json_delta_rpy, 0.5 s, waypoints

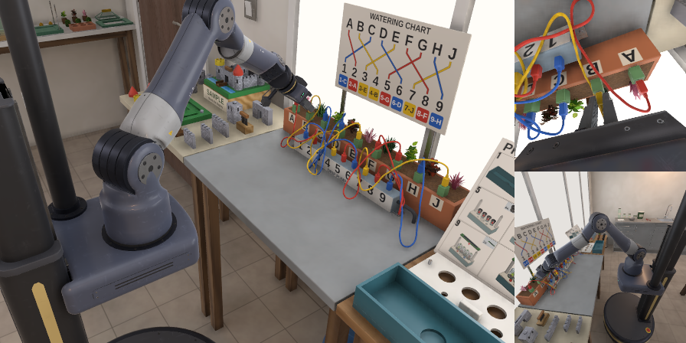R 727 227 953, 70 -2 -72, 2 100 0, 12. Base. Camera -159 -787 1532, 48 70 -53, 83 -55 1

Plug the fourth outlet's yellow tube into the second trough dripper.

{"arm": {"position": {"x": -0.9, "y": -0.3, "z": -2.0}, "rotation": {"roll": -0.3, "pitch": 0.7, "yaw": 0.0}, "grip": 0.23}, "base": {"forward": 0.0, "left": -0.1, "turn_left": 0.0}}
